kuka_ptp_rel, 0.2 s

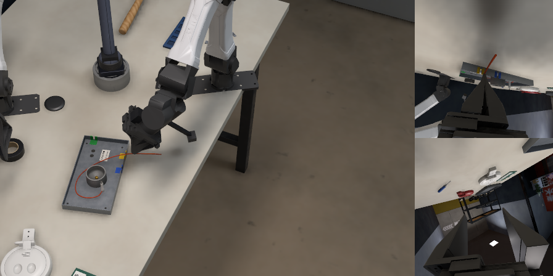R joints -8 -44 153 5 78 3, 351 -302 131, 91 8 -41, -3 99 14, 75. L joints 36 5 126 21 53 -49, 295 33 32, -6 -70 -71, 100 -8 0, 0. Camera 1402 -30 1358, -64 14 -76, 18 98 3

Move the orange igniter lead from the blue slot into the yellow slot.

L: PTP_REL {A1 0.25, A2 -0.12, A3 1.03, A4 -0.65, A5 0.16, A6 0.23}
